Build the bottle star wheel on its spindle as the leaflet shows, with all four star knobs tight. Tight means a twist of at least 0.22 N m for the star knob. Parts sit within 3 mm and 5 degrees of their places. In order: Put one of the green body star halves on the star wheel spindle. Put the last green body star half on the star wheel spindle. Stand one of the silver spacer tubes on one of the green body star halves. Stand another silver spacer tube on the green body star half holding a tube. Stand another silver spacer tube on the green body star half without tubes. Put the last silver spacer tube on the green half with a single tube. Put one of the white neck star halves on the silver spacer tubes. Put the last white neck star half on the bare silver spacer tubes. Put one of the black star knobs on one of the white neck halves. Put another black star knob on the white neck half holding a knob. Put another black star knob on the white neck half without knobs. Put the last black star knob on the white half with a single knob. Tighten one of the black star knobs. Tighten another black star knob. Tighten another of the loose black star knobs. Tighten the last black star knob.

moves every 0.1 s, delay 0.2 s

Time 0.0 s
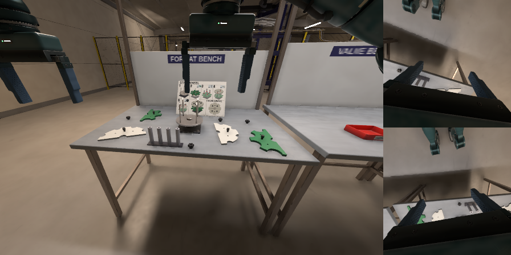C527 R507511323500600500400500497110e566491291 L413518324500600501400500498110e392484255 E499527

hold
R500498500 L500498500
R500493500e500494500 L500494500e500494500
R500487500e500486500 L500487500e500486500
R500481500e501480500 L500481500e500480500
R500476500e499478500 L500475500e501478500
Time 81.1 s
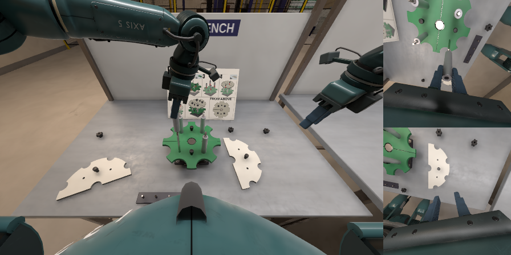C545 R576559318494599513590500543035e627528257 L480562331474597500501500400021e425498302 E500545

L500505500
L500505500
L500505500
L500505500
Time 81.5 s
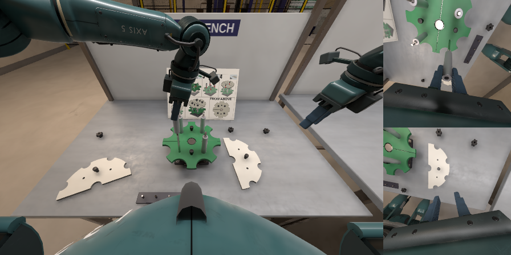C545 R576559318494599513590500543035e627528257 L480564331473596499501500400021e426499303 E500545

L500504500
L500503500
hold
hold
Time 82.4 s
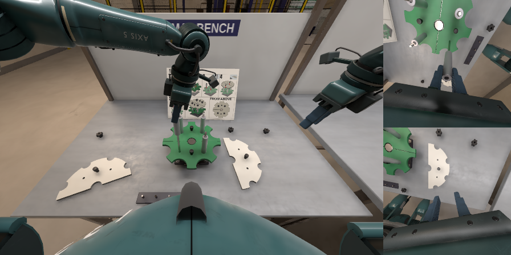C545 R576559318494599513591500543035e627528257 L480567331474596500501500400021e426500304 E500545

L500542500
L500541500
L500533500e506514506
L500524499e505509504
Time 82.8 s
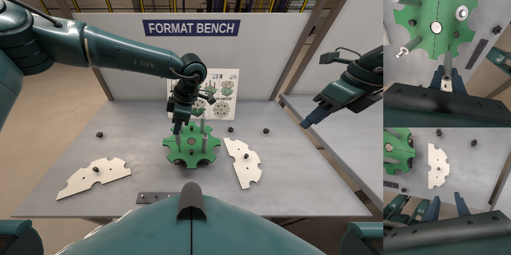C545 R576559318494599513591500543035e627528257 L480582331473596499501499400021e427507307 E500545

L500516500
L500511500
L500506500
hold
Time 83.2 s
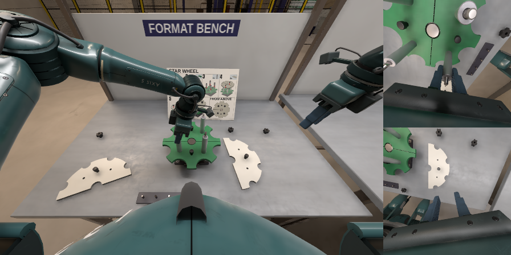C545 R576559318494599513590500543035e627528257 L480594331473596499501500400021e429512309 E500545

hold
hold
L500500500500500500515
L500500500500500500514
hold
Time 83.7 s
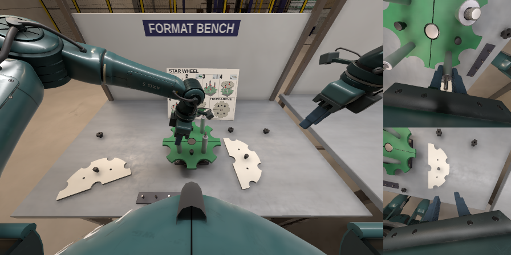C545 R576559318494599513590500543035e627528257 L480595331473596500501500400021e429513310 E500545

hold
hold
hold
R496511503499500500505 L500489500
R492524507498500499500 L500477500
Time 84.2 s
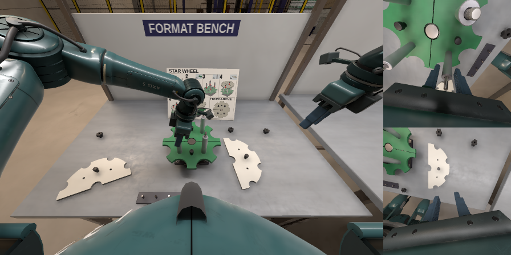C545 R576559318494599513591500543035e627528257 L480595331473596500501500400035e429513310 E500545

R487539511497501499500 L500466500
R484549515497502498500 L498461500
R482556517497502498500e490506527 L492460499500496499500
R480559517497502498500e487507531 L483464496500491497500
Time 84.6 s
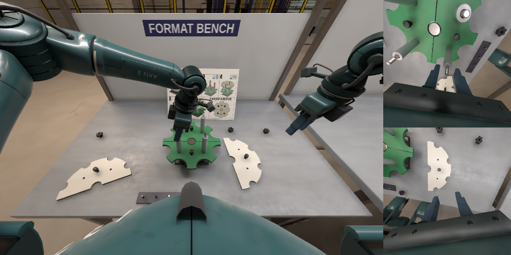C545 R572571321495599509591500542040e626530261 L480585331474596500501500400035e427509308 E500545

R480560518496502498500e485510533 L466473492500483494500
R480560518496502498500 L451481489501477492500
R482555516497502499500 L444486488502473491500e435496467
R484549513498501499500 L442486488503472491500e435499460
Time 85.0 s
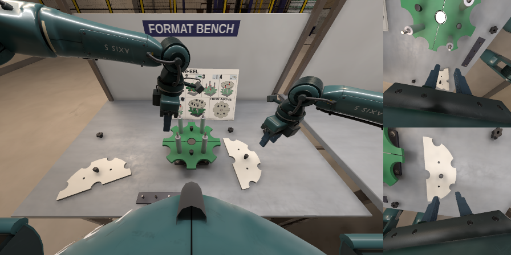C545 R564595329499600503592500539040e620533274 L470572328480598496518500402035e417502303 E500545

R491538508499501499500 L443486488504472491500e438505455
R496527504 L443486488505472491500e442511451
R499515502 L441486489506472492500e446517446
R499506501 L442486489506472493500e454523446
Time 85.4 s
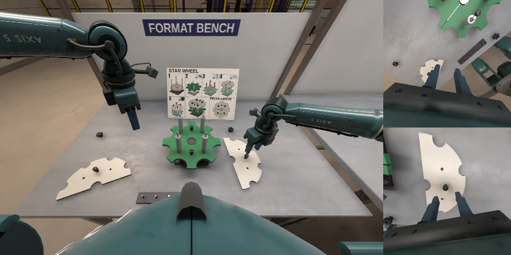C545 R559614333500600500593500537040e613539284 L446566323495600497555500416035e390502287 E500545

L444487490506473494500e462527448
R500500500 L448488492506476496500
L458493494505481497500
L470497496504486499500
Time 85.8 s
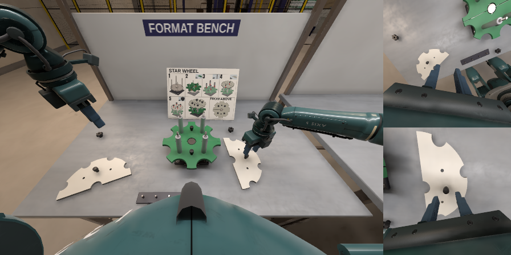C545 R558616334500600500593500537040e612541285 L423560318505600507582499443035e370511264 E500545

L484500498502492500500
hold
hold
hold
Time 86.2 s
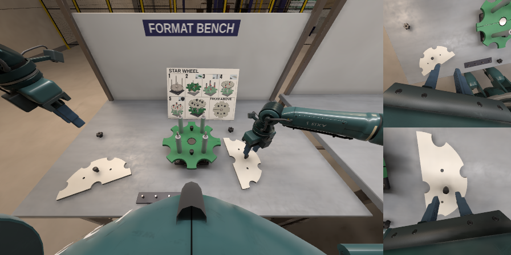C545 R558616334500600500593500537040e612541285 L412559317506599513591500459035e364520253 E500545

R499507501
R498514502
R497518502
R498518502
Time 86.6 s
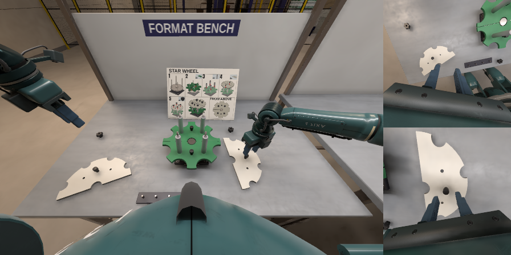C545 R558618334500600500593500537040e612541286 L412559317506599513591500459035e364520253 E500545

R499517501501499501500
R500515500
R501509500500500500500
R500504500
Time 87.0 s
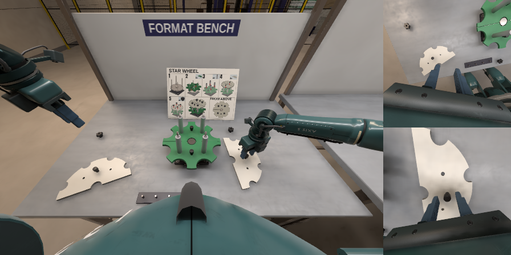C545 R557625335499600501593500538040e611545287 L412559317506599513591500459035e364520253 E500545

hold
hold
R500500500500500500460
hold
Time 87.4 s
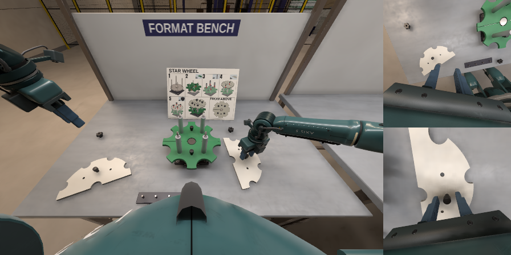C545 R557627335500600500593500538040e610546287 L412559317506599513591500459035e364520253 E500545

hold
hold
hold
hold
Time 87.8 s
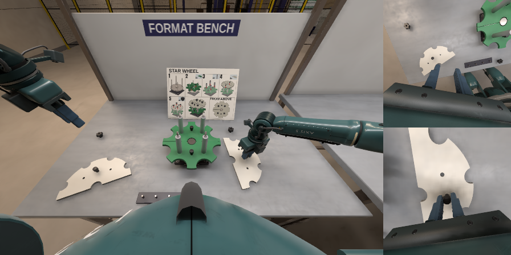C545 R557627335500600500593500538018e610546287 L412559317506599513591500459035e364520253 E500545

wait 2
R500487500
R500474500500502500500
R498458501501507500500
R498449500500513500500e505480496
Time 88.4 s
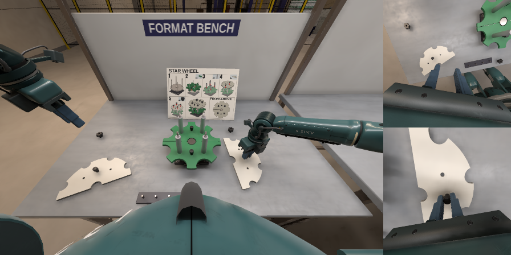C545 R557626335500600500593500538017e610545287 L412559317506599512591500459035e363520252 E500545

R497440501500521500500e505475497
R495434501500527500500e502475498
R493432500500530500500e499474500
R489433500500532500500
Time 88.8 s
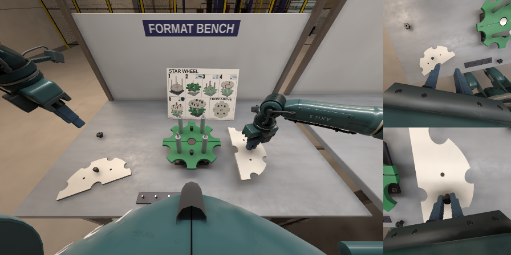C545 R557606335500600501598500520017e613537285 L412559317506599513591500459035e363520253 E500545

R478438499500534500500
R466444497499537500500
R452460496499537500500
R440476495500535500500
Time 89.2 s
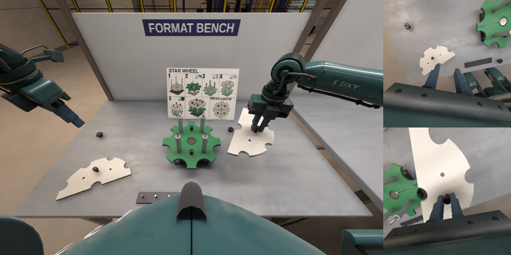C545 R552578334500600501597500474017e611527287 L412559317506599513591500459035e363520253 E500545

R435490494500532499500e457483531
R433496494500531500500e452484529
R432499494501530500500e449487526
R433500494501529501500e447490522
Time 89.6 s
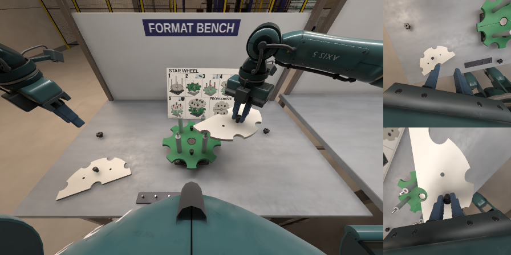C545 R529567332500600500572499431017e596519298 L412559317506599513591500459035e364520253 E500545

R440502495500526501500e450491517
R451506496500522501500e458496512
R470513497501513500500
R487519499501506500500
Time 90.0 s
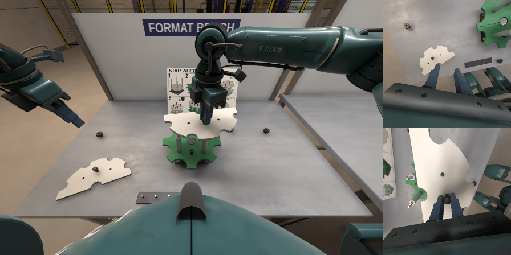C545 R502567329500600499538499408017e574514308 L412559317506599512591500459035e364520253 E500545

R497514500
R500506500
hold
hold
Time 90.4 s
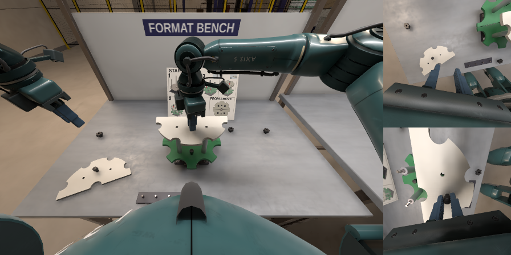C545 R493573328500600500526500404017e567516310 L412559317506599512591500459035e364520253 E500545

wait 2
R500501500500500501500
R501503500
R501505500
R501505500
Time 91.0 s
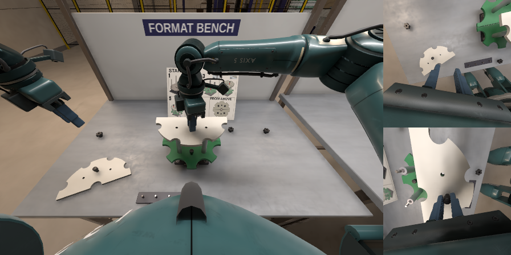C545 R493574328499600500527500404017e567516310 L412559317506599513591500459035e364520253 E500545

R500505500
R500505500
R500505500
R500505500
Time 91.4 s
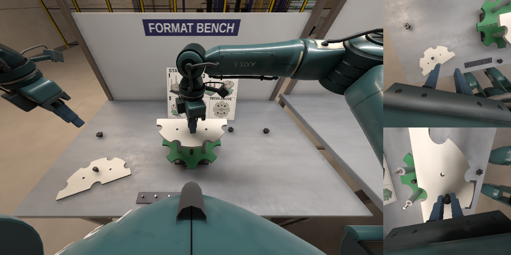C545 R494576328499600500527500404017e567517310 L412559317506599513591500459035e364520253 E500545

R500504500
R500504500501499500500
R500505500
R500505500500500500500
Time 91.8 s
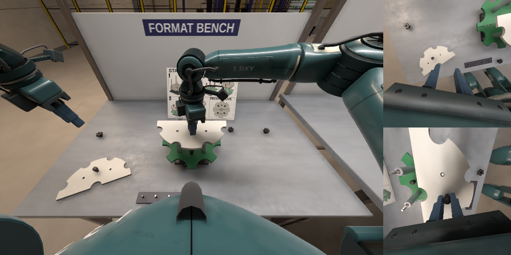C545 R494578328499600500527500404017e567518311 L412559317506599513591500459035e364520253 E500545

R500504500
R500504500
hold
hold
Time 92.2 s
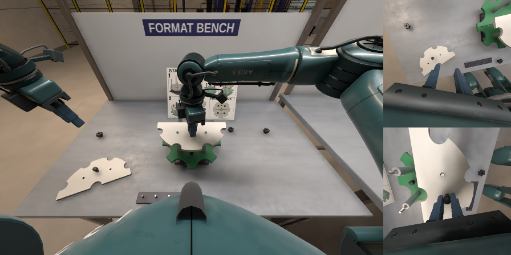C545 R494580328499600500527500404017e567519311 L412559317506599513591500459035e364520253 E500545

hold
R499500500
R498500500
R501500500
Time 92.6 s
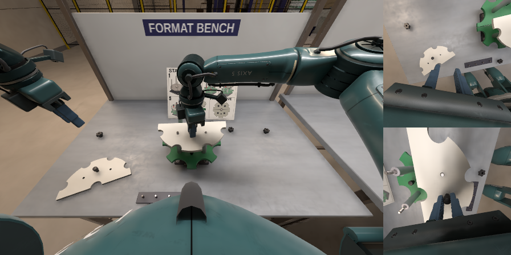C545 R493581328499600500527500404017e567519311 L412559317506599513591500459035e364520253 E500545

R504500500
R503500499
R501500498
R500500500
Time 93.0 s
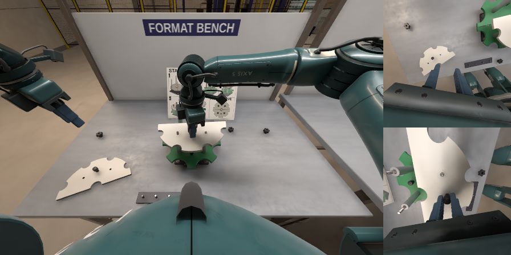C545 R494581328498600500527500404017e568520311 L412559317506599513591500459035e364520253 E500545

R500500503
R500500502
R501501500
hold
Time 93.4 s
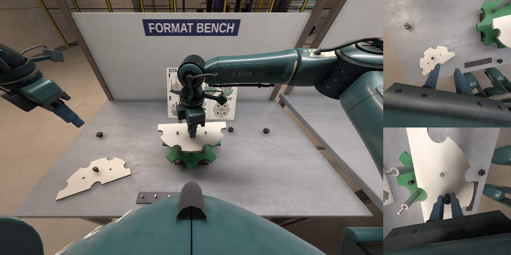C545 R493582328499600500527500404017e567520311 L412559317506599513591500459035e364520253 E500545

hold
hold
R500501500500500502500
R501502499500500504500
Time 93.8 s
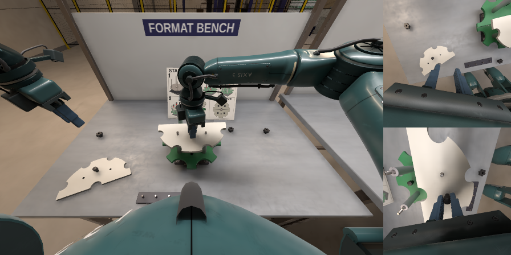C545 R494582328499600500527500404017e568520311 L412559317506599513591500459035e364520253 E500545

R500502499500500504500
R500501499500500502500
R500500499499500501500
hold
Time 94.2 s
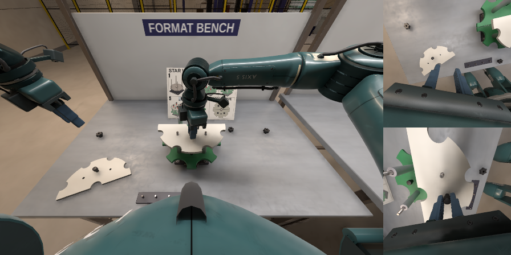C545 R494583328494600500527502404017e570521311 L412559317506599513591500459035e363520253 E500545

hold
R500501500500500500517
hold
hold
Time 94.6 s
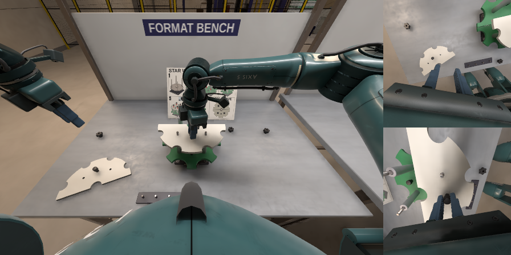C545 R494583328494600499527501404017e570522311 L412559317506599513591500459035e364520253 E500545

R500500500
hold
hold
R500490500 L495510500500505501505
R501479500500499500500 L490523500499510501500
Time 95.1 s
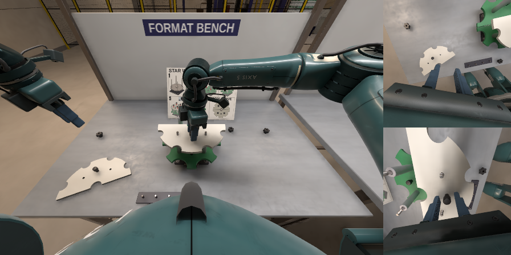C545 R494583328494600499527501404034e570522311 L412559317506599513591500459035e364520253 E500545

R509470499500495500500 L485539499497515501500
R520468497500488499500 L480550499497520502500
R538476495501478498500 L477556499497523503500
R551485493501469497500 L476559499497524503500
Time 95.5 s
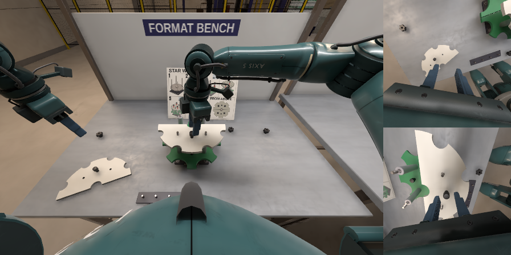C545 R496574327494600499532501405034e572518310 L408570317506599509583500444040e363524251 E500545

R560489492502465496500 L476562499497525504500
R560490492502464496500 L476559499498524504500
R559490492502464497500 L478554499498522504500
R560490492503463497500 L481549499499518503500e500508507
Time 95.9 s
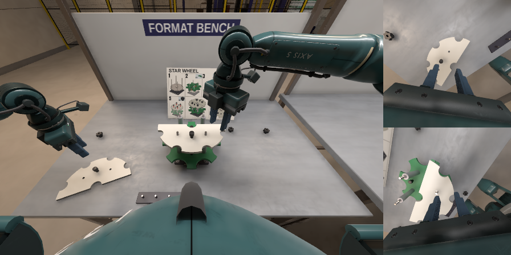C545 R517567325498600501569502427034e588517303 L398595316504600502559500419040e361531249 E500545

R560490492503463498500 L489537500500512502500e500508506
R561490492503463498500 L495527500500506501500e500507505
R559490493504464499500 L499514501e500503504
R559490493504464499500 Le499502502
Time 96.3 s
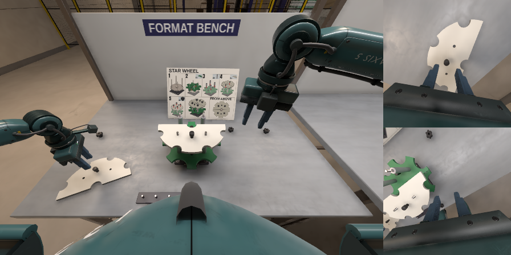C545 R542563322500600505596501472034e607520289 L391614316501600500539499408040e362534251 E500545

R555491493504466500500 L500501500
R552492493503468500500
R540496495503474500500 L500500500
R528500496502481500500
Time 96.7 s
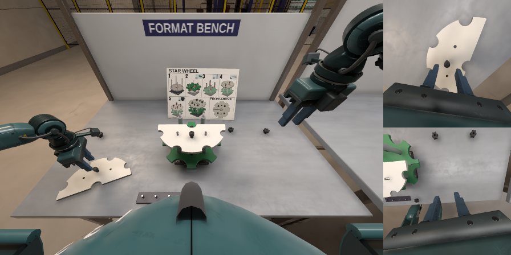C545 R566559319497599511598501521034e622525269 L391617316500600500538500408040e362535252 E500545

R514501498501491500500
R505500500500497500500
hold
hold
